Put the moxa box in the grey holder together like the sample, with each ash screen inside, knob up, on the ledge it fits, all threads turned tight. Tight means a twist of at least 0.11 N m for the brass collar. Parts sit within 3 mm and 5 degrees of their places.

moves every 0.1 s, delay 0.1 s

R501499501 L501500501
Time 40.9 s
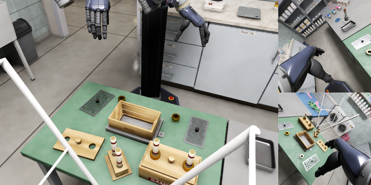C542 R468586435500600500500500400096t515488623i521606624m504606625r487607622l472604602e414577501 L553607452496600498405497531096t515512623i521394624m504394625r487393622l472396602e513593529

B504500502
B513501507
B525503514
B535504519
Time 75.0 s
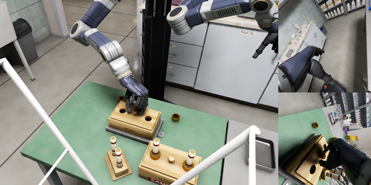C542 R496647388487590459597503476016t515525625i515568625m506544568r490541559l478541554e435611476 L624607428498600496406497466096t515512623i521394624m504394625r487393622l472396602e542589463

R501484502m500499503r500500504l500500503
R501487502m500500502r500500502l500500502
R500492501m500500502r500500502
hold
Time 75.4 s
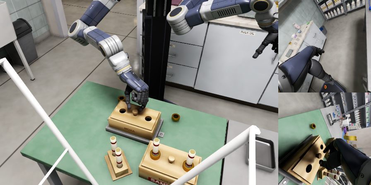C542 R497642388487590459597503476016t515524625i515568625m507542571r490541564l478540557e434609474 L624607428498600496406497466096t515512623i521394624m504394625r487393622l472396602e542589463

R501499501m500501502r500500502l500500501
hold
Ri500501500
Rt500496501i500506502m499500505l501500501
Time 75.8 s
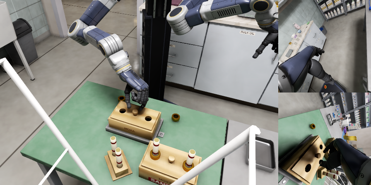C542 R496641388487590459597503476016t515524625i515568625m507543573r490541566l478540558e434609474 L624607428498600496406497466096t515512623i521394624m504394625r487393622l472396602e542589463

Rt500485502i500518502m499505523
Rt500473501i503525501m497528544
Rt500469498i506527498m498549546l500499500
Rt500477497i506519498m500556529
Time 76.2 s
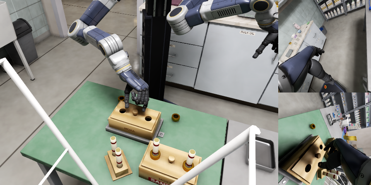C542 R497641388487590459597503476040t515511627i516585627m505547597r490541566l479540559e434609474 L624607428498600496406497466096t515512623i521394624m504394625r487393622l472396602e542589463

Rt500488497i506512498m502535509
Rm503520500
hold
hold
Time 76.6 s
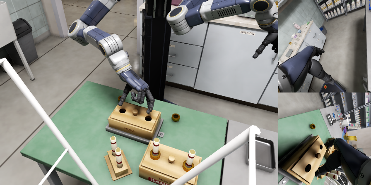C542 R497641388487590459597503476096t515488623i523605625m506603626r490541566l479539559e434609474 L624607428498600496406497466096t515512623i521394624m504394625r487393622l472396602e542589463

R501492501t500503501i500493501m500496500e496495496
R503486502t500511501i500485501m500489500e496493494
R509487503500500498500i500486501m500489500e500496494
R517491505500501497500t500513501i500489500m500489500
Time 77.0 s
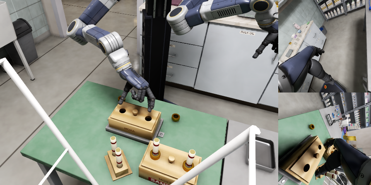C542 R497638389487590459597503476087t515495625i524594626m506598626r490541566l479539559e433607473 L624607428498600496406497466096t515512623i521394624m504394625r487393622l472396602e542589463

R527495507501501495500t500511500i500489500m500489500
R535499509502501493500t500511500i500489500m500489500
R541505509504502493500t500510500i500490500m500488500
R544510510507502494500t500510500i500495500m500494500
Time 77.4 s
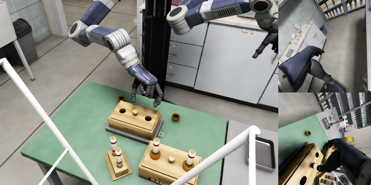C542 R510637392494592462596495474060t515508625i524581626m506585626r490541566l479539559e438611470 L624607428498600496406497466096t515512623i521394624m504394625r487393622l472396602e542589463

R542516509512502495500t500503500i500497500m500495500e519502479
R538521507515503497500t500502500m500496500e520499476
R534524506515503498500t500499500m500498500e521498476
R531525506515502499500t500505499i500497499m500497499r500500499l500500499
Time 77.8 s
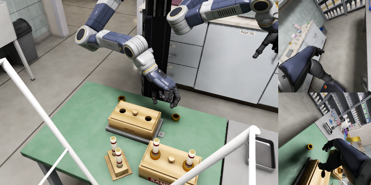C542 R528645396498598480595495469049t515514625i524577626m506578626r490541566l479539559e447611460 L624607428498600496406497466096t515512623i521394624m504394625r487393622l472396602e542589463

R526523505514502499500t500503500i500500499m500499500r500499500l501500500
R521520504511502499500t500504499i500498499m500498499
R513517503506501499500t499500500i500502500m500501500l500500501
R505513502t500499500m500501500
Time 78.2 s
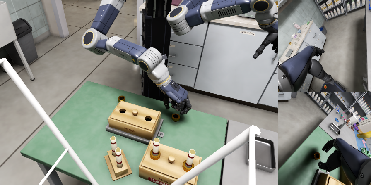C542 R538655398499600499594501466043t515518624i524575625m506576625r490540566l479539559e455611455 L624607428498600496406497466096t515512623i521394624m504394625r487393622l472396602e542589463

R500507501t500499500m500501500r500501500
hold
R500500501
hold
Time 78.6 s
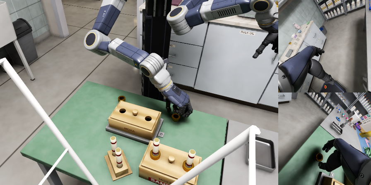C542 R539658398499600500594500466045t515517624i524577625m506577625r490540566l478539560e455612455 L624607428498600496406497466096t515512623i521394624m504394625r487393622l472396602e542589463

R501500501
R501507501
R500514502501500500500t500504500i500497500m500496500
R500516502t500505500i500496500
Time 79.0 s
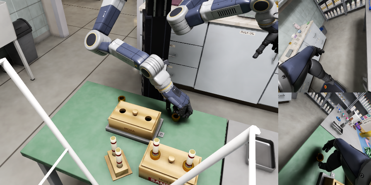C542 R539661398499600500594501466044t515517624i524577625m506576625r490541566l478539560e456612456 L624607428498600496406497466096t515512623i521394624m504394625r487393622l472396602e542589462

R501514501m500495500
R501508501t500504500i500496500m500495500
Rt500503500i500496500
Rt500503500m500496500
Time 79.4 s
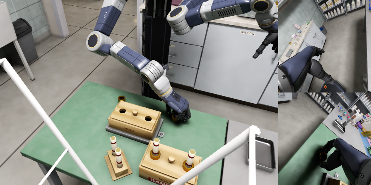C542 R539665398500600501594501466034t515522624i524572625m506571625r490541566l478539560e457614457 L624607428498600496406497466096t515512623i521394624m504394625r487393622l472396602e542589462

Rt500504500i500497500m500496500
Rt500504500i500497500m500496500
Rt500499500i500497500m500501500
Ri500496501m500501500
Rt500505499i499500500m500498499
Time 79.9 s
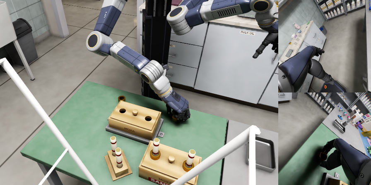C542 R539665398500600500594501466031t515523625i524568625m506569625r490541566l478539560e457614457 L624607428498600496406497466096t515512623i521394624m504394625r487393622l472396602e542589462

Rt500510498i500498499m500495499r500500497l501501498
Rt500508499i500500499m500496499
R500499501t500507499i500497499m500496499l501500497
R500491501t500508498m500495498r500500497l500500498
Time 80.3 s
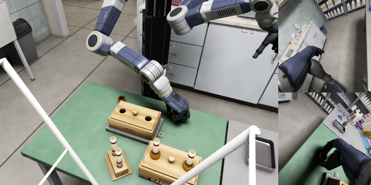C542 R539665398500600500594501466028t515525624i524568625m506568625r490541564l479540558e457614457 L624607428498600496406497466096t515512623i521394624m504394625r487393622l472396602e542589462

R499481501i499496499l500500498
R495470501500497499500t500509498m500494498r500500497l500500498e492490493
R489464501500494500500t500510498i499496499r500500497l501501498e488486490
R478464499500489500500t501511498i500495499m500494498l501501498e485484491
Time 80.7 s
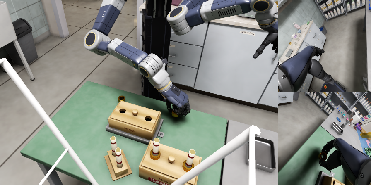C542 R537656398500600500595500469028t515525624i523568625m506567625r490540561l479540555e455612455 L625607428498600496406497466096t515512623i521394624m504394625r487393622l472396602e542589462

R469468498500484500500t501512497m499493498r500500497l500501498e484484493
R465470497500482500500l500500498e484483493
R464472498500481500500i499495499r499501498l500500498e486482492
R464476498500481500500m500493498l500501498e488482492
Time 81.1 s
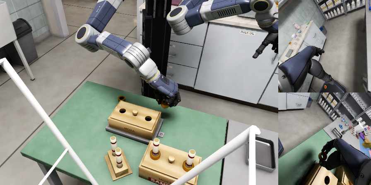C542 R524642397500600500600500491027t516526624i524568625m506567625r491540558l479541553e448605453 L624607428498600496406497466096t515512623i521394624m504394625r487393622l472396602e542589463

R464481498501481500500e490483492
R463487498501481500500r500501499e492484492
R464493497500481500500
R464499497500481500500
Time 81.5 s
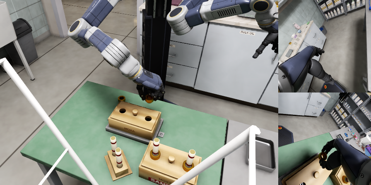C542 R508635395500600500598500520027t516526624i524568625m506567625r490542557l478542551e442598450 L624607428498600496406497466096t515512623i521394624m504394625r487393622l472396602e542589462

R464503498501481501500t500512498r500501499
R464505498500482501500
R466507498500482500500
R472513499500485500500
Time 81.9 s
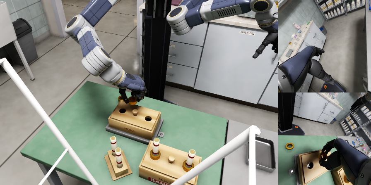C542 R490638393501600500587499549027t515526625i524567625m506567625r490543556l478542551e441592447 L624607428498600496406497466096t515512623i521394624m504394625r487393622l472396602e542589463

R480518500500488501500e503494494
R489519501500493501500e504497495
R496515501
R500509501
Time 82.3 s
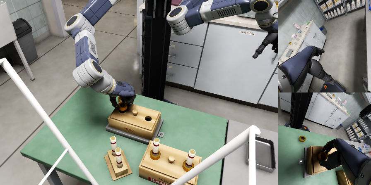C542 R484645393501600501581499559027t515526625i524567625m506567625r490543556l478542551e442591446 L624607428498600496406497466096t515512623i521394624m504394625r487393622l472396602e542589463

hold
hold
R501499502t499512497m500492497
R501500501499500501500t499518495i499492498m500490496
R500501501t500519494m500489496
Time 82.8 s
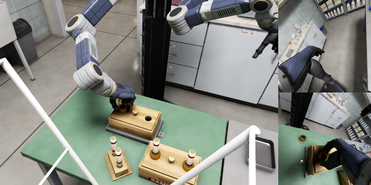C542 R484647393500600500581500559027t515526625i524567625m506567625r490543556l478542551e442592446 L624607428498600496406497466096t515512623i521394624m504394625r487393622l472396602e542589463

R501502501500501500500t500520494i499491498m500488496
R501501501500504500500
R501501501500508500500
R501501501500513500500
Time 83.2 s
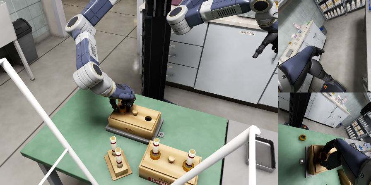C542 R484647393500600500584500554026t514526624i524567625m506567625r490543556l478542551e442593447 L624607428498600496406497466096t515512623i521394624m504394625r487393622l472396602e542589463

R501501501500519500500
R501501501499531500500e486517526
R501501501499543500500
R500501501500549500500
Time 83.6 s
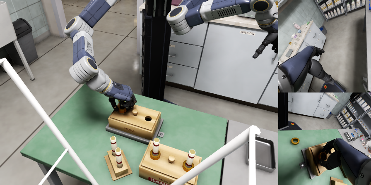C542 R484647393499600499598501522026t514526624i524567625m506567625r490543556l478542551e438598454 L624607428498600496406497466096t515512623i521394624m504394625r487393622l472396602e542589463

R500501501500550500500t502520494e493526543
R500501501500550500500
R500501501500550500500
R500501501500550500500
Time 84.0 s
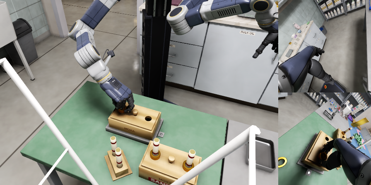C542 R484647393499600500582501443026t514526624i524567625m506567625r490543556l478542551e435612476 L624607428498600496406497466096t515512623i521394624m504394625r487393622l472396602e542589462

R500501501499550500500
R500501501499550500500
R500501501500550500500e529520509
R500501501500551500500
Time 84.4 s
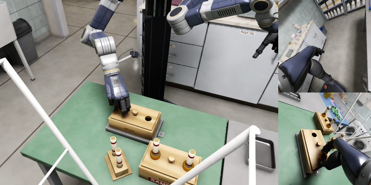C542 R484647393500600500522500402026t515526624i524567625m506567625r490543556l478542551e446622485 L624607428498600496406497466096t515512623i521394624m504394625r487393622l472396602e542589462

R500501501500551501500
R500501501500550501500e520503478
R500501501500550500500
R499501501500550500500
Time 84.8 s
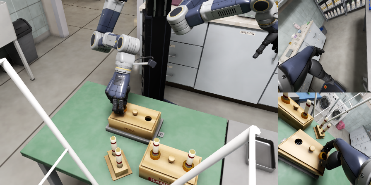C542 R484647393500600500450500414026t515526624i524567625m506567625r490543556l478542551e456624477 L624607428498600496406497466096t515512623i521394624m504394625r487393622l472396602e542589462

R499501501500548501500t502515496i499493498m500491496e518490461
R500501501500538501500t500505499i500498500m500497499
R500501502500525501500t500499500i500501500m500501500
R500500502500513500500t500498500i500503500m500503500
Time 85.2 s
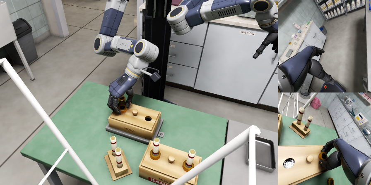C542 R484647393500600499412499453028t514525624i525567625m506568625r490543556l478542551e462621465 L625607428498600496406497466096t515512623i521394624m504394625r487393622l472396602e542589462

Rt500497500i500504500m500503500
Rt500496500i500504500m500504500
R500499501500499500500t500495500i500505500m500505500r500500503l500500503
R501495501500492500500i499504500r500499504l500499503
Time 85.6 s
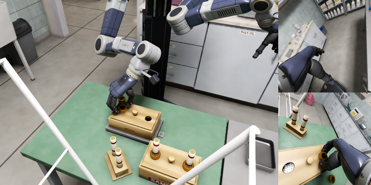C542 R484647393500600500410500456037t514521624i525572625m506572625r490543556l478542551e463621464 L624607428498600496406497466096t515512623i521394624m504394625r487393622l472396602e542589463

R501491501500483500500r500498507l501498506
R501493502500469500500r500499504e484504519
R500497502500456500500t501500500r500500504l500500503e479507531
R500499502500450500500r500500502l500500502
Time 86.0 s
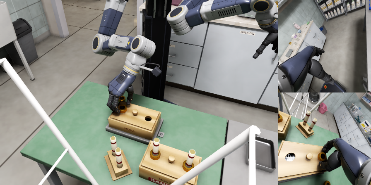C542 R484645393500600500438500422041t514518624i524574625m507574625r490541563l479540557e456623473 L625607428498600496406497466096t515512623i521394624m504394625r487393622l472396602e542589462

R500499501500450500500r500500502l500500502
R501499500500450500500r500500502l500499502e480498524
R501499500499449500500r500500502
R500499501499449500500r500499501
